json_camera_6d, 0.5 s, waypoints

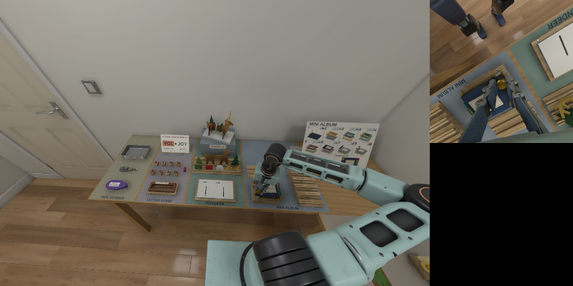R 225 243 734, 0 71 70, -94 -24 24, 21. Base. Camera 784, 0 -71 -71
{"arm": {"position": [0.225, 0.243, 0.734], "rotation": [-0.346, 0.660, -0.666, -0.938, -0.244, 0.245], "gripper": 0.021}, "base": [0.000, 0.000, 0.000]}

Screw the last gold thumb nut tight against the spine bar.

{"arm": {"position": [0.226, 0.243, 0.735], "rotation": [-0.999, 0.034, -0.036, -0.050, -0.704, 0.709], "gripper": 0.013}, "base": [0.000, 0.000, 0.000]}
